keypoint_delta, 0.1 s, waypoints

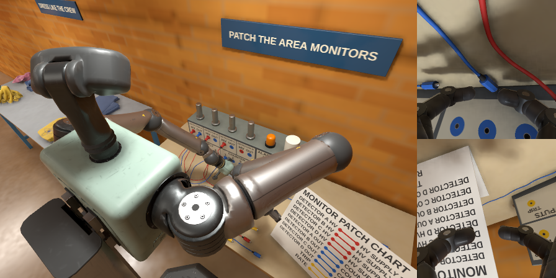R 187 867 501, 51 81 27, -40 -6 91, 26, tips 0 -23 129, 23 100 132, 0 21 130, -23 103 129. L 63 1047 836, 54 82 19, -46 9 88, 26, tips 0 22 129, 23 -103 129, 0 -21 131, -23 -102 130. Base. Camera 1071, -6 68 73, 100 9 0

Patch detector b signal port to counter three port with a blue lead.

R500500500498500504502500496t500500500i500503497m500500500r500500500 L511500482478500523499499527t500500500i500500500m500500500r500500500 B500500500
